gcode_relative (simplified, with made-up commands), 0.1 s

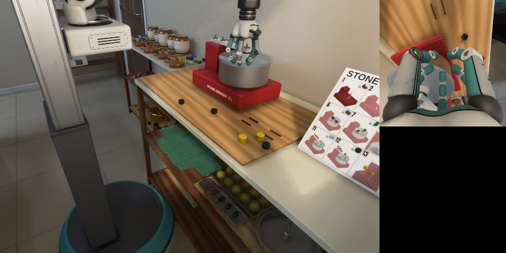R 556 -239 1073, 0 0 -100, -27 96 0, 42, tips 0 -29 147, 28 -9 147, 17 24 147, -17 23 147, -28 -9 146. Base. Camera -114 -933 1347, 45 72 -53, 85 -52 0

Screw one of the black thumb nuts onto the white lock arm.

G91 G1 X-7.3 Y-20.2 Z-8.2 A0.1 B0.2 C-2.8 S41.9
